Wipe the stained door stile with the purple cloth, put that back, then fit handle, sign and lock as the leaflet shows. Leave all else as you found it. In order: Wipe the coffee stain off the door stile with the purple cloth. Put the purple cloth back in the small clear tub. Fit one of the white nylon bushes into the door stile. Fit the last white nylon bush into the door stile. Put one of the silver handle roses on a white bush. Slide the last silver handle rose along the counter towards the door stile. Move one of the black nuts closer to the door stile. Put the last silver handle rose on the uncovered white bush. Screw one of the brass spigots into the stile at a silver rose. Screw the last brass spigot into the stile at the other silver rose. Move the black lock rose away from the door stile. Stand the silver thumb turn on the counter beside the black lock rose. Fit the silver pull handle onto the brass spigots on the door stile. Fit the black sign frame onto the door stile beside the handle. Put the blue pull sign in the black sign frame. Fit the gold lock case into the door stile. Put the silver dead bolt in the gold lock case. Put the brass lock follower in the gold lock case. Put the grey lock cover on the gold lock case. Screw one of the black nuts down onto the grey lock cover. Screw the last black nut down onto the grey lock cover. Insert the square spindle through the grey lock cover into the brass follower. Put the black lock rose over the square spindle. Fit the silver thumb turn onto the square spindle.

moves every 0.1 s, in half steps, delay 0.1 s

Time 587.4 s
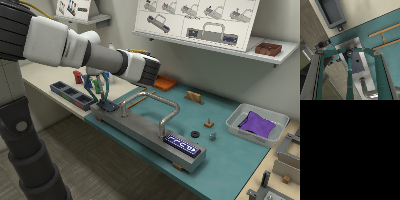C531 R431643496500600500600500492032t500477699i520511700m481511699e488575425

R496498502500380500500
R498498501500366500500
R497498499500362500500e519448515
R497498499500362500500
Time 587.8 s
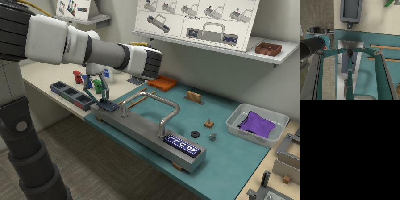C531 R431643496500600500584500554032t500477699i520511700m481511699e491568428

R497498499500362500500
R497500499500360500500e515450515
R497498499500360500500
R498498501500360500500
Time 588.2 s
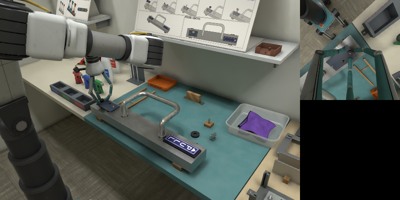C531 R431643496500600500521500598032t500477699i520511700m481511699e493559430

R498498501500360500500
R497498499498360501500
R497498499500360500500e506454515
R498498501500360500500
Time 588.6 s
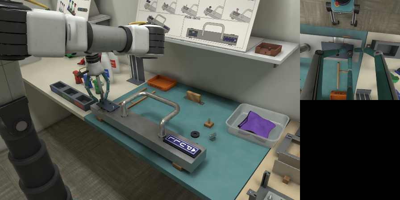C531 R431643496500600500445500583032t500477699i520511700m481511699e494553433

R497498499500360500500
R497498499499360498500
R497498499500360500500
R497498499500360500500e499460514
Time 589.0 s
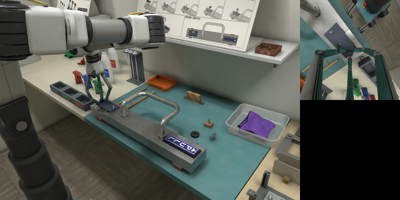C531 R431643496500600500402500519032t500477699i520511700m481511699e494546435

R498498501500360500500
R498498501500360500500
R497498499500362500500
R497498499500362500500e494462515
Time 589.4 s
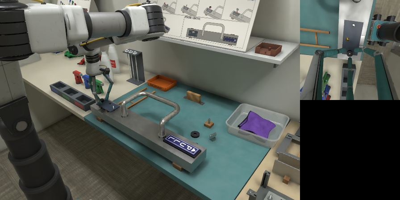C531 R431643496500600500412500452032t500477699i520511700m481511699e494541437

R497498499500360500500
R498498501502360499500
R497498499500360500500
R497498499500360500500
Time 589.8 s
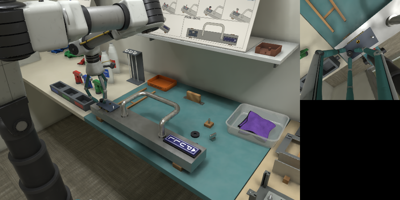C531 R431643496500600500472500404032t500477699i520511700m481511699e493535439

R497498499500360500500
R498498501500368500500e492470511
R497498499500404500500
R497498499
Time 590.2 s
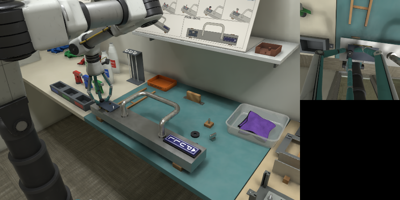C531 R431643496500600500548500412032t500477699i520511700m481511699e492531441

R497498499500480500500
hold
hold
hold
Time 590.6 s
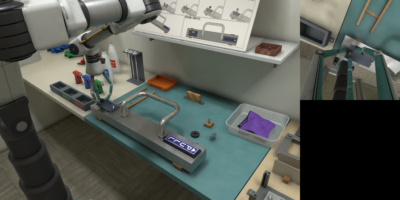C531 R431643496500600500567500426032t500477699i520511700m481511699e491529442

Rt500505500i495497500m504498500
Rt500510500i490494500m509495500
Rt500501500i497498499m503499500
Rt500510497i486492495m514492495
Rt500520492i474485488m525486488
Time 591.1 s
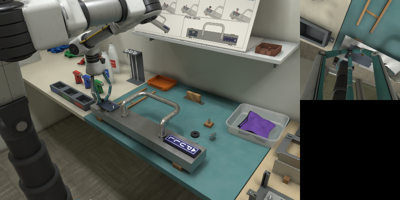C531 R431643496500600500567500426019t500483699i514508700m486508700e491529442

Rt500526489i466481483m533481483
Rt500525490m532482484
Rt500523491m532484484
R497498499500524500500i467480483
R497498499500566500500
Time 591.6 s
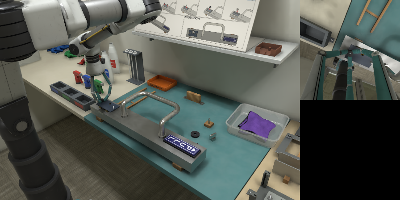C531 R431643496500600500567500426014t500487697i512508699m488506698e491529442

R497498499500606500500
R497498499500630500500
R498498501500638500500e510528485
R499498498500642500500
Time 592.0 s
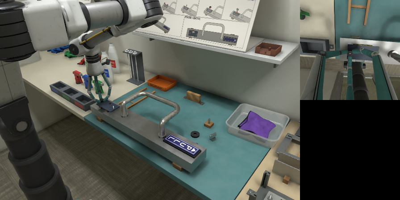C531 R431643496500600500516500401014t500486697i512507699m489506698e493534440

R499498498499642498500
R499498498499642498500m532485484
R499498498499642498500e505532488
R499498498500642500500
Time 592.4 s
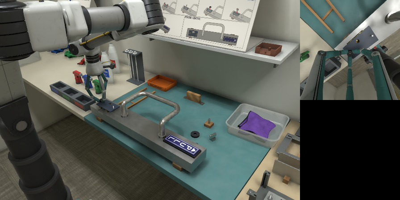C531 R431643496500600500441500420014t500486697i512507699m488506698e494539438

R499496498500642500500
R498498496500642500500
R496496497499642498500e502534487
R496498497499642498500
